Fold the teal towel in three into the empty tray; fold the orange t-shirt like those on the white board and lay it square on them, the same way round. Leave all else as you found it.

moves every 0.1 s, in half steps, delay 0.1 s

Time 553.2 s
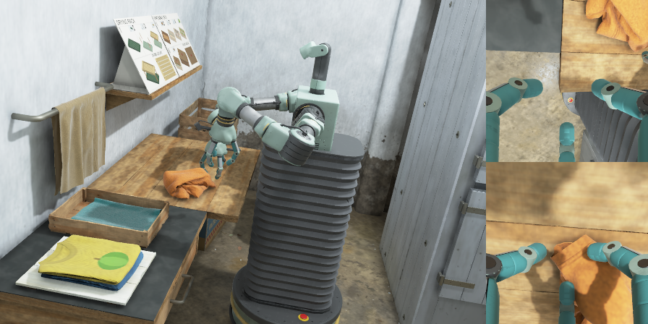C521 R492687701500600500445500417050t500467646i528516646m472516646e505629770 L496642629493597522457478588059t500538646i532481647m468481647e556607580

R499534499
R500530500
R500524500
R500516500
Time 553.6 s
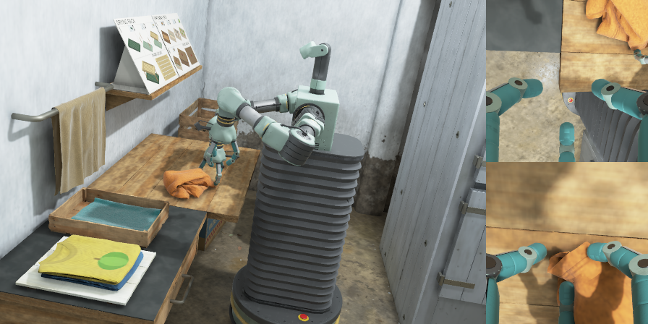C521 R491693700500600500445500417050t500467646i528516646m472516646e506633769 L496642629493597522457478588059t500538646i532481647m468481647e556607580

hold
hold
Rm499501501
Rm498502501
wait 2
Rt500504500i496498500m503499501
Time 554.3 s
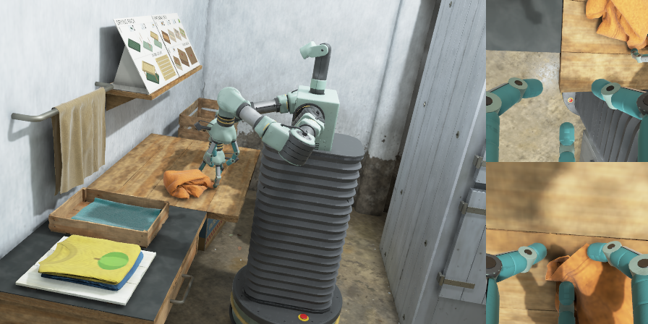C521 R491695700499600500445500417049t500467646i528516646m472516646e506633769 L496642629493597522457478588059t500538646i532481647m468481647e556607580

hold
Rt500504500i496498500
Rt500504500i496498500m504498500
Rt500504500i496498500
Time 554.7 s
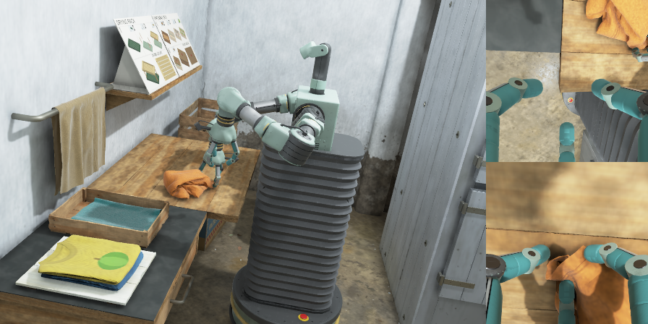C521 R491695700499600500445499417042t500471646i525514646m474515646e506633769 L496642629493597522457478588059t500538646i532481647m468481647e556607580

Rt500504500i496498500m504498500
Rt500504500i496497500
Rt500504500i496497500m503498500
Rt500504500i496497500m503498501
